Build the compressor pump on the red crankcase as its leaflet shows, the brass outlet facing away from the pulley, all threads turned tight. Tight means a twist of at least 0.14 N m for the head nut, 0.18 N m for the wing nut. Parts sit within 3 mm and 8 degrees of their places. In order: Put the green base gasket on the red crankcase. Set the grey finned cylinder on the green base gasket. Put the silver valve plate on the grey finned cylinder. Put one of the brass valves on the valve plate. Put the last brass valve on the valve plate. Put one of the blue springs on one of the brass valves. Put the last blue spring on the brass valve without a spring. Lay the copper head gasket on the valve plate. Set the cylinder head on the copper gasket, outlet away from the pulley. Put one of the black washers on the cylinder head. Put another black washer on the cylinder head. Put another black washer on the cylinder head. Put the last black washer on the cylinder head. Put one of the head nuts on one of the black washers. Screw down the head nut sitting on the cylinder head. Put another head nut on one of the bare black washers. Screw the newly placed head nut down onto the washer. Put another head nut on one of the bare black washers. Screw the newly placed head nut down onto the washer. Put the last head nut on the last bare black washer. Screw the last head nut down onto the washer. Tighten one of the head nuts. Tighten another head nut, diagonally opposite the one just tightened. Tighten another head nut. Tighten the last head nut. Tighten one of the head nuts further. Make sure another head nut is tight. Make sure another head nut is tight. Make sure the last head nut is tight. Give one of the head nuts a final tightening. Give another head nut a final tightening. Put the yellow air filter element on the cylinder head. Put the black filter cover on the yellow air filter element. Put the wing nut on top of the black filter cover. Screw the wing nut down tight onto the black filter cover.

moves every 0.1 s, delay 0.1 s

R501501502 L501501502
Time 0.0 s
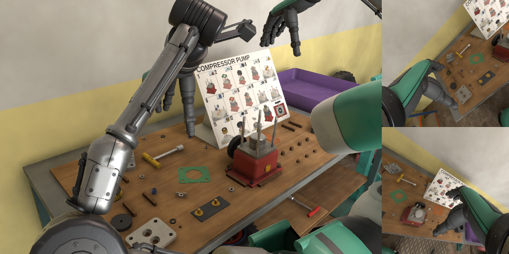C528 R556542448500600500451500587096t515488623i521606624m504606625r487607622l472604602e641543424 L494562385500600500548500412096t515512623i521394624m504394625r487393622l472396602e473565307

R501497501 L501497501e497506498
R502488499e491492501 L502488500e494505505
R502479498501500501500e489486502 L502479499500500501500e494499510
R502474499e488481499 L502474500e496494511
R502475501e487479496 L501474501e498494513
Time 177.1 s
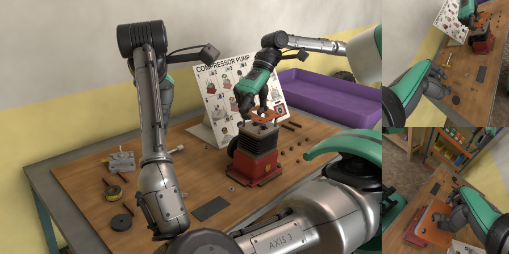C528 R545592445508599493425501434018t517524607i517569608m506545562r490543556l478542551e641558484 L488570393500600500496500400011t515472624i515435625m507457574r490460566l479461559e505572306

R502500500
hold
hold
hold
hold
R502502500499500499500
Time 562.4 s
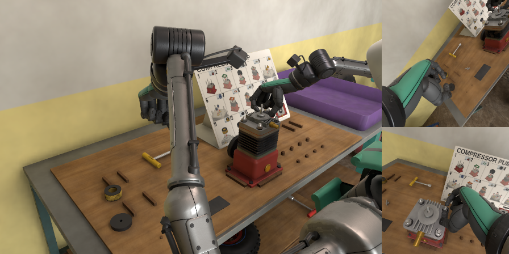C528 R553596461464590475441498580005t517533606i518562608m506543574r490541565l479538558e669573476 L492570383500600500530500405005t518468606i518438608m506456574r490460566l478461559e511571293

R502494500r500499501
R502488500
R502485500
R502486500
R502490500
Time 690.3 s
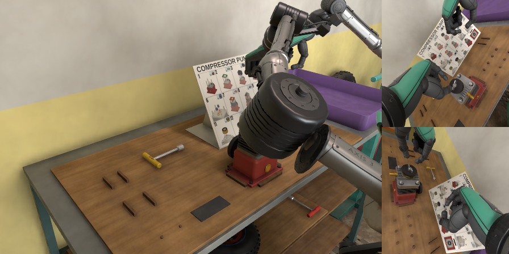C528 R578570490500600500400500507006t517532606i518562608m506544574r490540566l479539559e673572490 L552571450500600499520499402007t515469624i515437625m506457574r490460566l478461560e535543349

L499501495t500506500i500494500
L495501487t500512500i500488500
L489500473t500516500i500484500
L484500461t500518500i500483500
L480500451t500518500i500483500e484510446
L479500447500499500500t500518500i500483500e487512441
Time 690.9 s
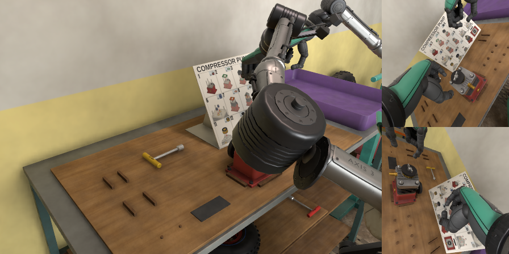C528 R578570490500600499400500507006t517532606i518562608m506544574r490540566l479539559e673572490 L546571438500600500520500402036t515488624i515417626m506456574r490460566l478461560e529546334

L478500445t500515501i500484500e492512439
L478501445t500515499i500486498
L478500445
L478501445
L477500445499499500500
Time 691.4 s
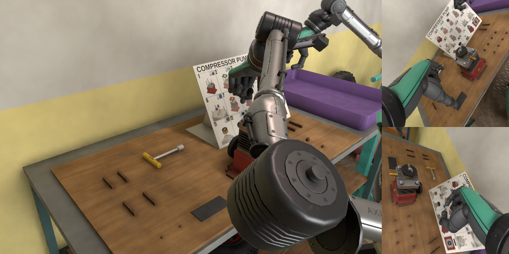C528 R578570490500600499400500507006t517532606i518562608m506544574r490540566l479539559e673572490 L535571410500600501521501402070t515511623i515395624m506456574r490460566l478461560e528553307

L477500445e514518445
L478500445
L478500445
L478501446
L478500446
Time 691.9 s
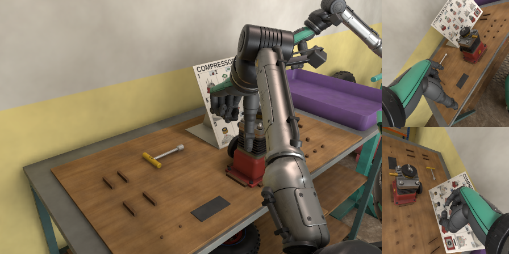C528 R578570490500600499400500507006t517532606i518562608m506544574r490540566l479539559e673572490 L522571382500600501522501402071t515512623i515395624m506456574r490460566l478461560e536561283

L478500445499499500500
L478500445
L478500445
L478500446
L479500449
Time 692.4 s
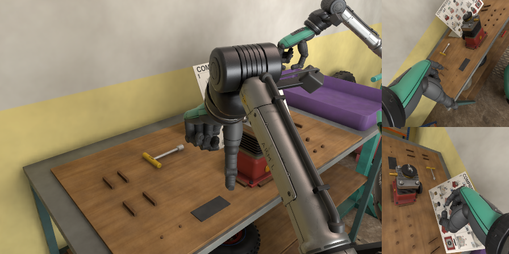C528 R578570490500600499400500507006t517532606i518562608m506544574r490540566l479539559e673572490 L511571354499600501523501403071t515512623i515395624m506456574r490460566l478461560e548568268

L482500455
L487500467499499500500
L492500480
L497500491
hold
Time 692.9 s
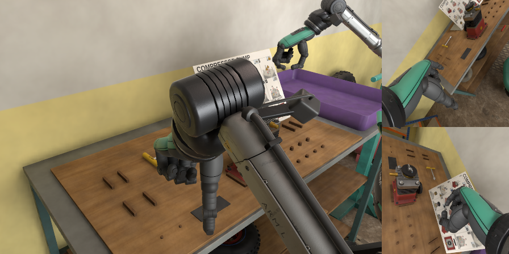C528 R578570489500600500400500507006t517532606i518562608m506544574r490540566l479539559e673572490 L503570336500600500524500403071t515512623i515395624m506456574r490460566l478461560e554570264

L502500501500500500500
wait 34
Ri500500499
Rt500494500i500506499
Rt499488500i499511500
Rt498485501i498515500
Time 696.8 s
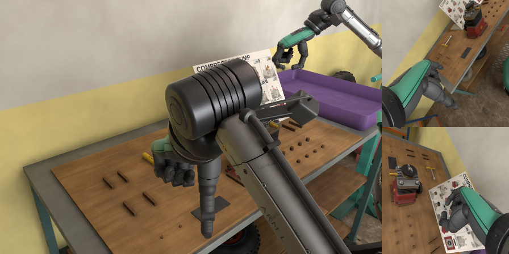C528 R578570490500600500400500507015t517526607i518568608m506544574r490540566l479539559e673572490 L503570336500600500524500403071t515512623i515395624m506456574r490460566l478461560e554570264

Rt497485508i497516509
Rt498486514i498517517
Rt499482515i499517515
Rt503481509i501513507
Rt503484503i501513500
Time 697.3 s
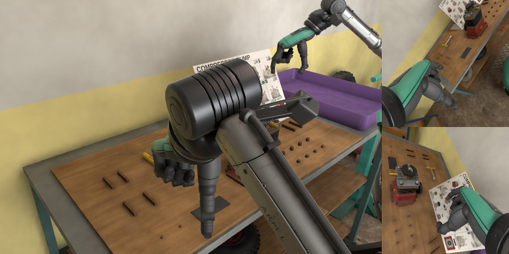C528 R578570490500600500400500507056t515499624i515596626m506544574r490540566l479539559e673572490 L503570336500600500524500403071t515512623i515395624m506456574r490460566l478461560e554570264

Rt500491499i500510498
Rt498494499
hold
hold
hold
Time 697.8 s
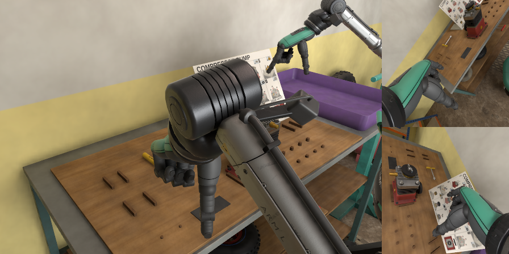C528 R578570490500600500400500507072t515488623i515606624m506544574r490540566l479539559e673572490 L503570336500600500524500403071t515512623i515395624m506456574r490460566l478461560e554570264

hold
hold
hold
hold
hold
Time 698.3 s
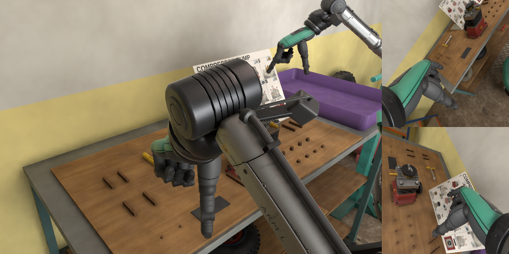C528 R578570490500600500400500507073t515487623i515606624m506544574r490540566l479539559e673572490 L503570336500600500524500403071t515512623i515395624m506456574r490460566l478461560e554570264

hold
hold
hold
hold
hold
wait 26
done
